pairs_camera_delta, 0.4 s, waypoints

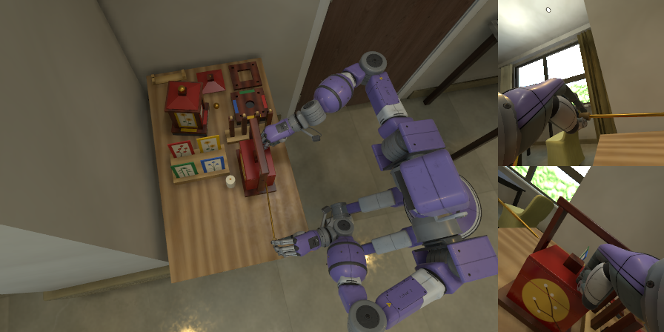R 64 -71 1171, -38 42 82, -87 15 -47, 0, tips 21 44 80, 16 52 126, 6 44 75, -10 40 66. L 94 255 1028, -87 18 46, 44 -15 89, 5, tips 12 -36 124, 21 -59 127, 3 -53 125, -12 -50 122. Base. Camera 1997, 3 -34 -94

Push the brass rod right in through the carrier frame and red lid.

R: position x=+4 y=+9 z=+20 rotation rx=+0.3 ry=+1.5 rz=-0.6 thumb thumb_x=+1 thumb_y=+0 thumb_z=+0 index index_x=+2 index_y=-7 index_z=-2 middle middle_x=+0 middle_y=+0 middle_z=-1 ring ring_x=+0 ring_y=+0 ring_z=+0 | L: position x=-1 y=+0 z=+1 rotation rx=-0.2 ry=+0.3 rz=-0.1 grip=-5 thumb thumb_x=+5 thumb_y=-14 thumb_z=-4 index index_x=-1 index_y=+15 index_z=-5 middle middle_x=+1 middle_y=+0 middle_z=+0 ring ring_x=+0 ring_y=+0 ring_z=+0 | base forward=+0 left=+0 turn_left=+0.0
